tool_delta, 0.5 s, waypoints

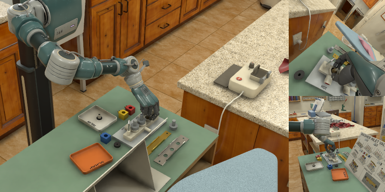R 76 1136 1412, 0 100 1, 80 1 -60, 22, tips 15 28 124, 24 65 125, 7 65 125, -10 40 66, -21 39 60. Base. Camera 2045, 3 59 80, 100 -5 0

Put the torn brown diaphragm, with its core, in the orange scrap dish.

R500500500500500500490t500507500i500498500m500493500r500500500l500500500 B500500500
